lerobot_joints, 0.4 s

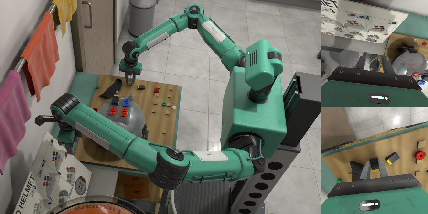R joints 102 49 -113 95 -83 76 -44, 618 -305 55, -1 1 -100, -100 5 1, 25. L joints 126 33 -124 65 -58 92 26, 705 316 312, 0 0 -100, 4 -100 0, 45. Torso joints 504. Base. Camera 388 966 1350, 3 -66 -75, -98 -15 10
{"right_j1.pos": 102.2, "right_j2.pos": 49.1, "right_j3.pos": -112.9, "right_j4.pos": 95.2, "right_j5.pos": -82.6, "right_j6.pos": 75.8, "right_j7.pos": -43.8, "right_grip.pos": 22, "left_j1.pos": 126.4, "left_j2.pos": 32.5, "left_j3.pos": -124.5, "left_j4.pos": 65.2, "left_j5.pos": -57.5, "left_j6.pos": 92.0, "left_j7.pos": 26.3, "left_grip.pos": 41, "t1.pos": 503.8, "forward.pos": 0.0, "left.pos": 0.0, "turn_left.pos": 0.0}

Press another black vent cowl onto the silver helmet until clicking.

{"right_j1.pos": 107.8, "right_j2.pos": 42.8, "right_j3.pos": -110.2, "right_j4.pos": 95.5, "right_j5.pos": -77.2, "right_j6.pos": 81.1, "right_j7.pos": -38.0, "right_grip.pos": 13, "left_j1.pos": 126.3, "left_j2.pos": 32.5, "left_j3.pos": -124.5, "left_j4.pos": 65.2, "left_j5.pos": -57.6, "left_j6.pos": 91.9, "left_j7.pos": 26.3, "left_grip.pos": 41, "t1.pos": 504.3, "forward.pos": 0.0, "left.pos": -0.1, "turn_left.pos": 0.0}
